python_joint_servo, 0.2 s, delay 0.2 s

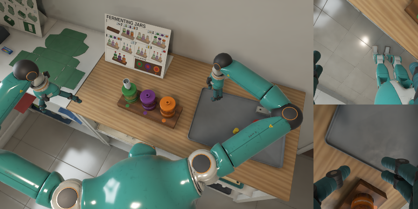R joints 91 99 -77 109 -74 88 28, 392 -409 182, 0 1 -100, -100 -4 0, 46, tips 0 -32 145, 12 31 146, -12 31 147. L joints 112 80 -69 102 -63 108 -38, 397 272 340, 0 0 -100, 0 -100 0, 126, tips 0 75 145, 12 -74 147, -12 -74 147. Torso joints 481. Base. Camera -80 -97 1088, 46 -3 -89, -19 -98 -7
right.servo_j([1.589, 1.721, -1.341, 1.895, -1.291, 1.530, 0.490])
right.gripper.move(0.046)
right.move_thumb(0.000, -0.032, 0.145)
right.move_index(0.012, 0.031, 0.146)
right.move_middle(-0.012, 0.031, 0.147)
left.servo_j([1.962, 1.400, -1.203, 1.777, -1.095, 1.890, -0.662])
left.gripper.move(0.126)
left.move_thumb(0.000, 0.075, 0.145)
left.move_index(0.012, -0.074, 0.147)
left.move_middle(-0.012, -0.074, 0.147)
torso.move(0.481)
base.move(0.000, 0.000, 0.000)

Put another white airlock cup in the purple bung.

right.servo_j([1.470, 1.905, -1.371, 1.807, -1.278, 1.461, 0.260])
left.servo_j([1.963, 1.400, -1.203, 1.777, -1.095, 1.891, -0.662])
